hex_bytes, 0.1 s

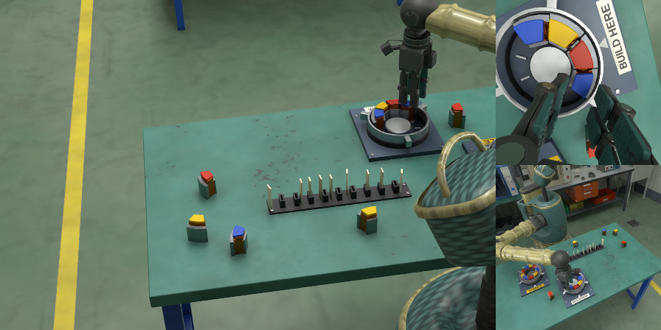R 348 1132 1720, 0 100 1, 54 -1 84, 35. Base. Camera 1234, -4 61 79, 100 6 0

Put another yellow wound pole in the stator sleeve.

7C56F97BB8018057AEB0A800800800
